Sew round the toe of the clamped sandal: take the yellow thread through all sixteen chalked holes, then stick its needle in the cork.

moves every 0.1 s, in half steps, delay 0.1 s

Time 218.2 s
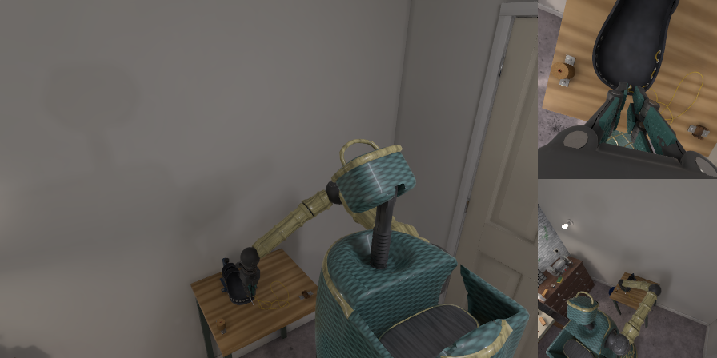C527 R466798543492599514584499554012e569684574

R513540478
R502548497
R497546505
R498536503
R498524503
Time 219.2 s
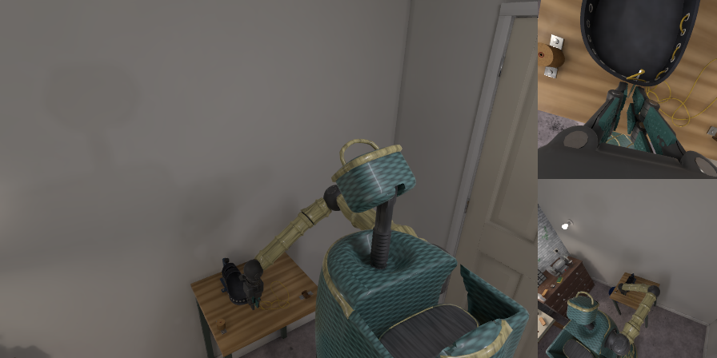C527 R467812540493599513585499553010e566692573

Re503506502
hold
hold
hold
hold
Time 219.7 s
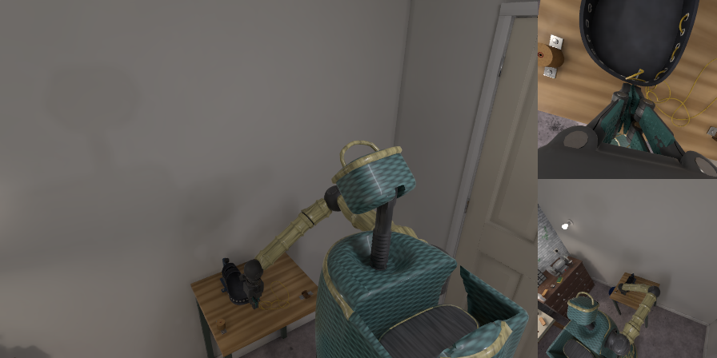C527 R467812540493599513585499553001e566692573

hold
R501498498490500494500
R503496495479500488500
R504494493474500484500
R506496490474500484500
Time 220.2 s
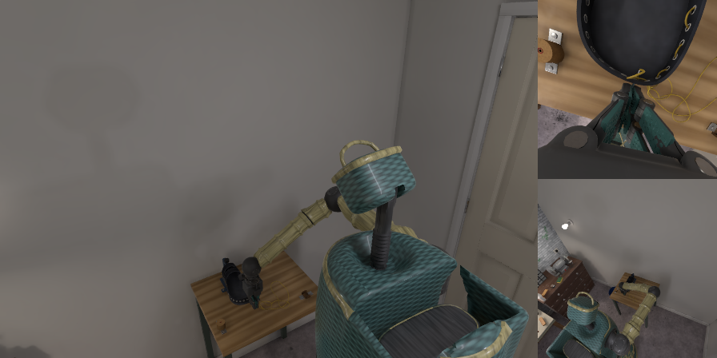C527 R468811539500600501585499553001e567694574

R508498486478500487500
R509500482483500490500
R510504483490500494500
R510504483493500496500
R510502483492502498500
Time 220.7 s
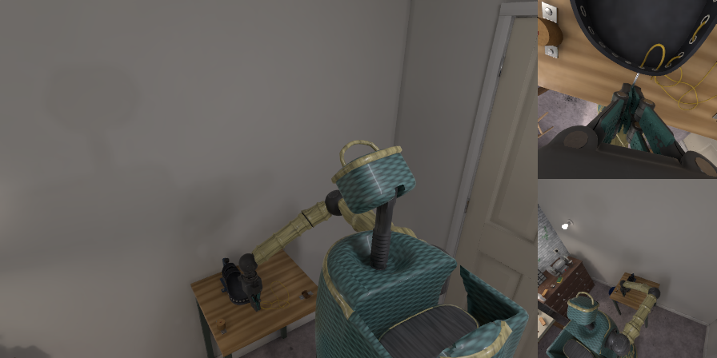C527 R471811534509599486585500553001e568699574

R511498478489506498500
R515494467484510495500
R525488452479512492500
R533476434475514492500
R537458420468516490500
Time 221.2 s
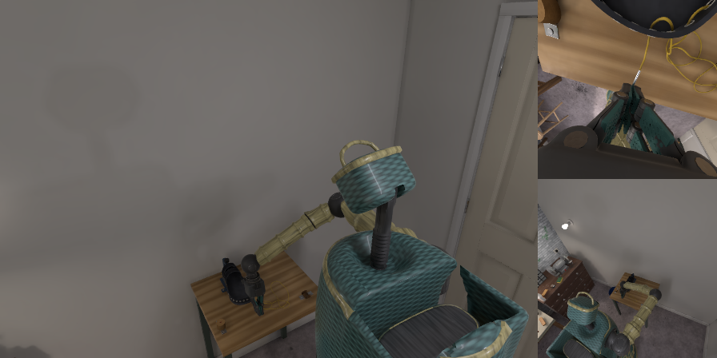C527 R476809524511595471589503545001e573702575

R535434411459518491500
R529414405451522492500
R519396411449524495500
R508386421451524500500
R499378429453524504500
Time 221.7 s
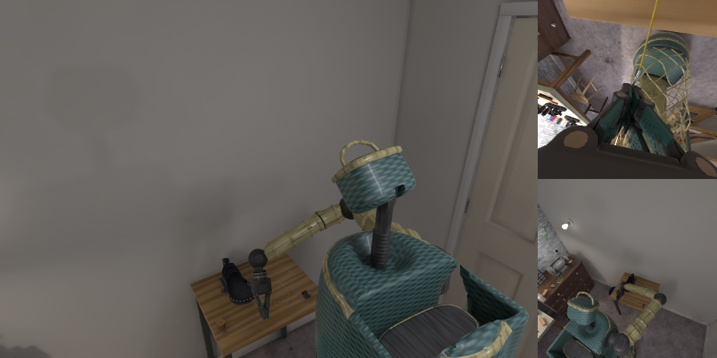C527 R482782499504573431597514520001e588708578

R491374438455526508500
R487370448458528512500
R485368456459528513500
R482364464464526513500
R481364470467526515500e542512500
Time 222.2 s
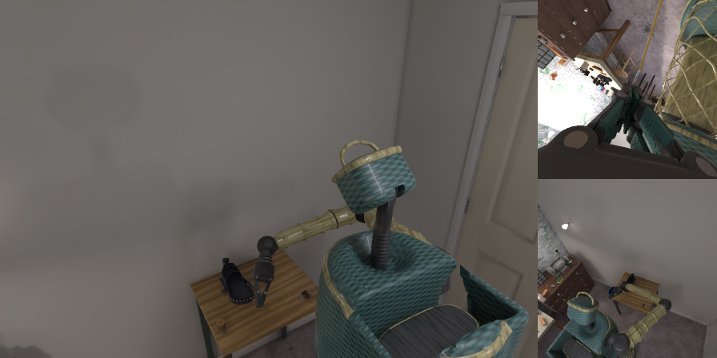C527 R479751488481547414597525493001e602714579

R481364477471526517500e538506500
R483362482472526518500e535504500
R484362488474526519500
R485360493477524519500
R488362497479522520500
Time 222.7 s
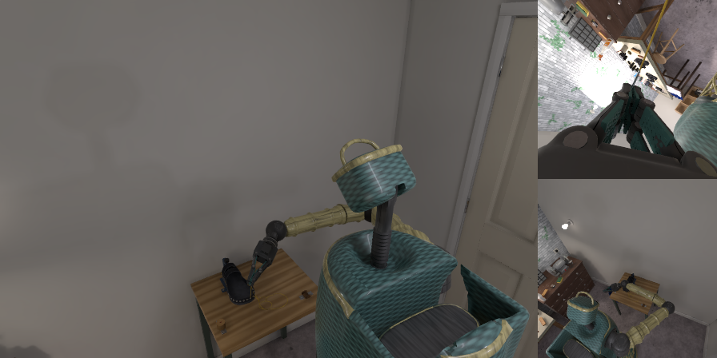C527 R474714484455522413587534464001e610713580

R488362500480522521500e515490502
R491360504482520522500e511496502
R495360509484518523500e501510498
R498362511487516522500e496506500
R499362513487516522500e492484502
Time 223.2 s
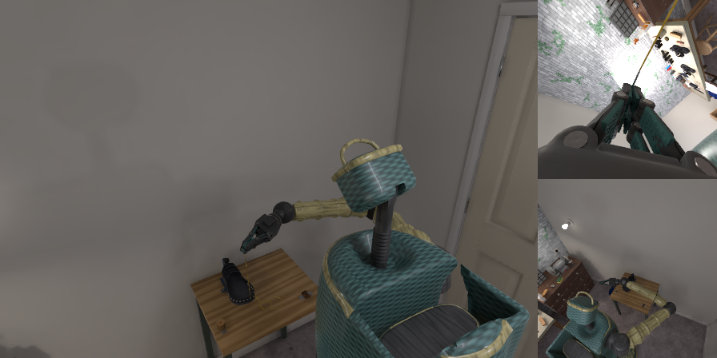C527 R472674486438499422570543444001e612711580

R499362513488514523500e492470505
R502364513491514523500
R502364515494514522500
R504366516495512520500e484468504
R506368518495512520500
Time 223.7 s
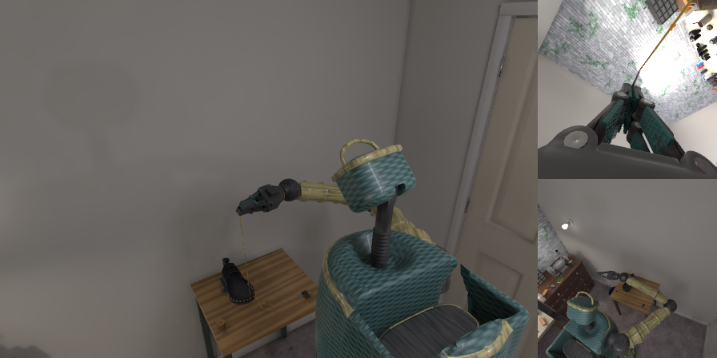C527 R473641490431484429556551434001e609700582

R503368518496514521500
R503366518500514519500
R506366518501514517500e500410500
R506366518501514517500e511398497
R504368516502514515500e513396494
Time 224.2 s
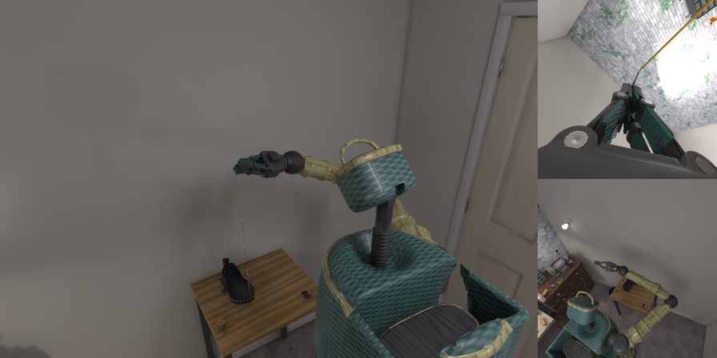C527 R474606495427472438539558428001e609679582

R504370516505516515500
R503368518506516513500
R501368517507516511500
R501370517507516511500
R501370517508516510500e518390466
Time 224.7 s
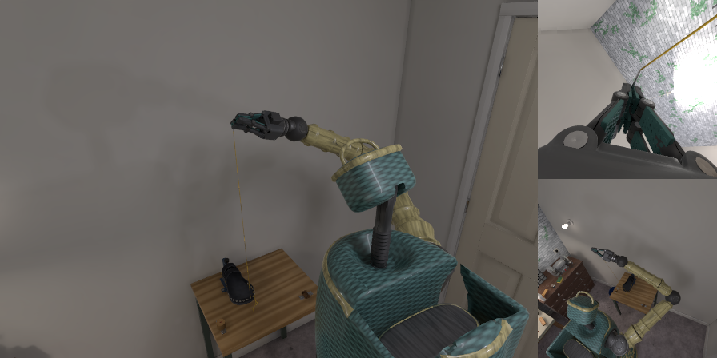C527 R475571500422467446522566428001e612651577

R497372520509518508500e521390461
R498368522509518508500e516396458
R496374521508518507500
R495382523509516505500
R496394521507516504500
